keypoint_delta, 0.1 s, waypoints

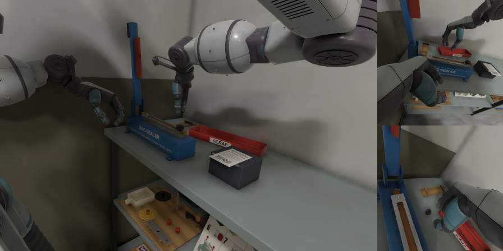R -20 194 868, 1 100 -1, 16 1 99, 34, tips 21 30 153, 34 85 155, 10 85 155. L -255 228 738, 53 70 -47, -58 -11 -81, 30, tips 21 -33 153, 30 -83 155, 6 -83 155. Base. Camera 334, 3 29 96, 99 -10 0

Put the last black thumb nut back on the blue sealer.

R498502532512500506487500498t500500500i500501500 L500499499498501498504501505t500500500i500500500m500500500 B500500500
